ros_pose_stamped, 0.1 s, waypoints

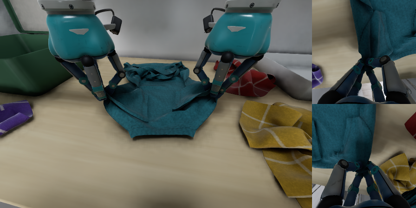R 359 -124 878, 0 0 -100, -57 -82 0, 5, tips 0 -13 119, 10 0 128, 0 5 128, -2 0 125. L 350 109 876, 0 0 -100, 42 -91 0, 3, tips 0 12 118, 5 0 127, 0 -4 127, -5 0 122. Base. Head 0 40. Camera 162 0 1005, 77 0 -64, 0 -100 0
right_pose: {position: {x: 0.3589, y: -0.1239, z: 0.8778}, orientation: {x: 0.953, y: -0.301, z: 0.001, w: 0.000}}
right_gripper: {position: 0.0049}
right_thumb: {thumb_x: 0.0000, thumb_y: -0.0129, thumb_z: 0.1188}
right_index: {index_x: 0.0103, index_y: 0.0000, index_z: 0.1280}
right_middle: {middle_x: 0.0000, middle_y: 0.0054, middle_z: 0.1275}
right_ring: {ring_x: -0.0023, ring_y: 0.0000, ring_z: 0.1245}
left_pose: {position: {x: 0.3504, y: 0.1093, z: 0.8764}, orientation: {x: -0.976, y: -0.216, z: -0.002, w: 0.002}}
left_gripper: {position: 0.0030}
left_thumb: {thumb_x: 0.0000, thumb_y: 0.0124, thumb_z: 0.1182}
left_index: {index_x: 0.0051, index_y: 0.0000, index_z: 0.1274}
left_middle: {middle_x: 0.0000, middle_y: -0.0040, middle_z: 0.1270}
left_ring: {ring_x: -0.0050, ring_y: 0.0000, ring_z: 0.1224}
base: {forward: 0.0000, left: 0.0000, turn_left: 0.000}
head: {pan: -0.001, tilt: 0.697}

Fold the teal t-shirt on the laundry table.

right_pose: {position: {x: 0.3625, y: -0.1250, z: 0.8961}, orientation: {x: 0.954, y: -0.301, z: 0.000, w: 0.001}}
right_gripper: {position: 0.0000}
right_thumb: {thumb_x: 0.0000, thumb_y: 0.0036, thumb_z: 0.1081}
right_index: {index_x: -0.0397, index_y: 0.0000, index_z: 0.0830}
right_middle: {middle_x: 0.0000, middle_y: -0.0431, middle_z: 0.0824}
right_ring: {ring_x: 0.0377, ring_y: 0.0000, ring_z: 0.0864}
left_pose: {position: {x: 0.3580, y: 0.1094, z: 0.8942}, orientation: {x: -0.977, y: -0.212, z: -0.003, w: 0.002}}
left_gripper: {position: 0.0000}
left_thumb: {thumb_x: 0.0000, thumb_y: -0.0024, thumb_z: 0.1082}
left_index: {index_x: -0.0421, index_y: 0.0000, index_z: 0.0841}
left_middle: {middle_x: 0.0000, middle_y: 0.0428, middle_z: 0.0837}
left_ring: {ring_x: 0.0302, ring_y: 0.0000, ring_z: 0.0882}
base: {forward: 0.0002, left: 0.0000, turn_left: 0.001}
head: {pan: 0.001, tilt: 0.696}
